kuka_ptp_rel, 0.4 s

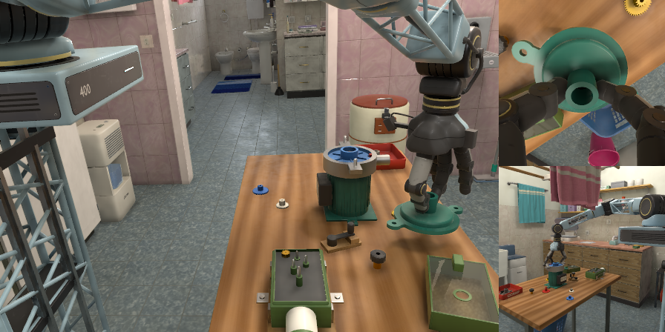R joints 38 83 67 93 -83 67 7, 768 32 108, 0 0 -100, 71 70 0, 24, tips 0 -25 174, 30 103 173, 0 22 176, -30 96 175. Torso joints 680. Base. Camera 486 -658 488, -8 92 -39, 100 6 -7

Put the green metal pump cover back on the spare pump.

PTP_REL {A1 1.28, A2 -4.52, A3 5.73, A4 5.18, A5 3.11, A6 4.22, A7 -17.49}
GRIP(8.7)
SET_torso({t1 1.2})
